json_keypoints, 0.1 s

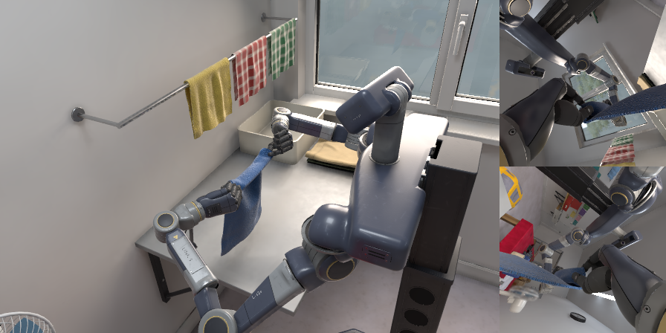R 429 -160 1101, 22 98 -3, -97 22 12, 0, tips 27 41 122, 16 55 125, 7 45 63, -10 43 56, -22 42 51. L 432 54 1101, 20 -98 -2, 97 20 -12, 0, tips 26 -42 123, 16 -56 125, 7 -45 63, -10 -43 56, -22 -42 51. Base. Camera -112 825 1808, 44 -70 -56, -87 -49 -7
{"right": {"points": [403.0, -276.9, 1104.4, 438.7, -162.0, 1099.9, 419.4, -157.6, 1102.3], "thumb": [27.2, 41.1, 122.2], "index": [16.2, 55.4, 125.0], "middle": [6.8, 44.8, 62.6], "ring": [-10.4, 43.2, 55.7], "little": [-21.9, 41.8, 51.0]}, "left": {"points": [408.9, 171.8, 1103.4, 442.1, 56.1, 1099.4, 422.7, 52.2, 1101.9], "thumb": [26.4, -42.1, 122.5], "index": [16.1, -55.6, 125.3], "middle": [6.8, -44.6, 62.8], "ring": [-10.0, -43.1, 55.9], "little": [-21.9, -41.9, 50.5]}, "base": [0.0, 0.0, 0.000]}

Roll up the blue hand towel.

{"right": {"points": [402.0, -277.2, 1097.8, 438.2, -162.4, 1099.7, 418.4, -157.9, 1098.6], "thumb": [20.5, 69.9, 106.7], "index": [23.1, 22.2, 105.9], "middle": [6.7, 44.5, 63.2], "ring": [-10.6, 43.5, 55.5], "little": [-21.3, 41.0, 51.3]}, "left": {"points": [407.1, 171.5, 1096.0, 440.4, 55.8, 1098.3, 420.8, 51.9, 1097.2], "thumb": [20.6, -71.7, 106.7], "index": [23.0, -21.2, 105.3], "middle": [6.7, -44.4, 63.0], "ring": [-10.1, -43.3, 55.8], "little": [-21.3, -41.2, 51.0]}, "base": [0.0, -0.1, 0.000]}
